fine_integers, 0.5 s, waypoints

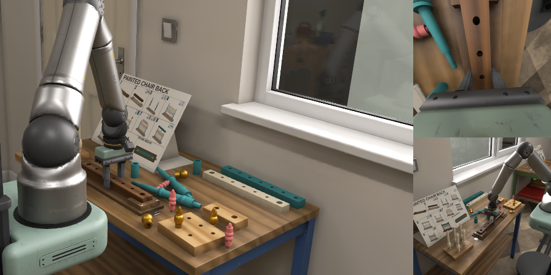R 390 274 27, 0 0 -100, -100 0 0, 40. Base. Camera -441 -921 657, 68 66 -31, 71 -70 7
38996,27414,2710,22240,-22182,-62,3972,0,0,0

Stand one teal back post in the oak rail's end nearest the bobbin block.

39005,27411,3613,22247,-22180,-92,4588,0,-14,0
